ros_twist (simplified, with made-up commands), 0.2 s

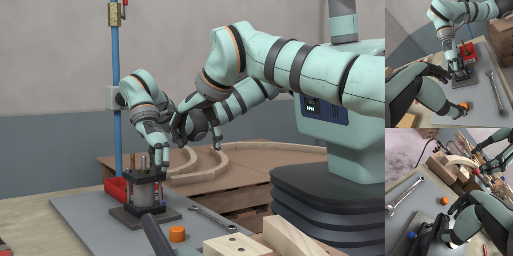R 502 -2 111, 0 0 -100, -9 100 0, 8, tips 14 24 91, 15 54 92, 6 36 63. L 456 131 200, -19 -17 -97, -66 75 0, 60, tips 12 -3 104, 20 -76 105, 5 -75 105. Base. Camera 705 865 346, -30 -94 -15, -95 31 0

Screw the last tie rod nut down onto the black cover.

right_twist: {linear: {x: 0.000, y: 0.000, z: -0.002}, angular: {x: 0.04, y: -0.01, z: 0.64}}
right_gripper: {position: 0.006}
right_thumb: {thumb_x: 0.000, thumb_y: -0.019, thumb_z: 0.001}
right_index: {index_x: 0.006, index_y: -0.011, index_z: 0.001}
right_middle: {middle_x: 0.000, middle_y: 0.000, middle_z: 0.000}
left_twist: {linear: {x: 0.000, y: 0.000, z: 0.000}, angular: {x: 0.00, y: 0.00, z: 0.00}}
left_gripper: {position: 0.060}
left_thumb: {thumb_x: 0.000, thumb_y: 0.000, thumb_z: 0.000}
left_index: {index_x: 0.000, index_y: 0.000, index_z: 0.000}
left_middle: {middle_x: 0.000, middle_y: 0.000, middle_z: 0.000}
cmd_vel: {linear: {x: 0.000, y: 0.000}, angular: {z: 0.00}}
